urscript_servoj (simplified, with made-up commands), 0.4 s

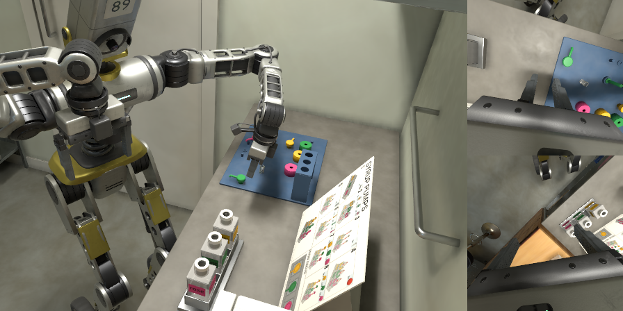R joints 144 41 -111 102 -48 99 -124, 364 -175 404, 0 0 -100, 0 100 0, 110. L joints 84 75 -91 118 -84 88 -105, 333 299 123, -17 -10 -98, -52 85 0, 30. Torso joints 374. Base. Camera 1006 -431 920, -58 55 -60, 67 74 5
right: servoj([2.5184, 0.7113, -1.9432, 1.7732, -0.8401, 1.7226, -2.1586])
right: rq_move(0)
left: servoj([1.4602, 1.3051, -1.5850, 2.0672, -1.4657, 1.5293, -1.8358])
left: rq_move(185)
set_torso([0.374])
set_base([0.000, 0.000, 0.0000])

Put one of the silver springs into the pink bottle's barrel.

left: servoj([1.3382, 1.6579, -1.6384, 2.1739, -1.6799, 1.3320, -2.0493])
